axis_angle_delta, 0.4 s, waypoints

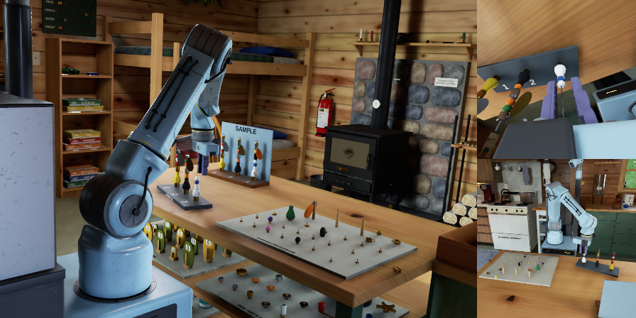R 492 272 110, 0 -1 -100, -27 -96 1, 21. Base. Camera -427 -871 432, 67 72 -19, 74 -67 6

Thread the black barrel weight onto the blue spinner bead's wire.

position: 5.0 -15.2 0.5; rotation: 0.70 0.23 -0.67 0.1
base: 0.0 0.0 0.0
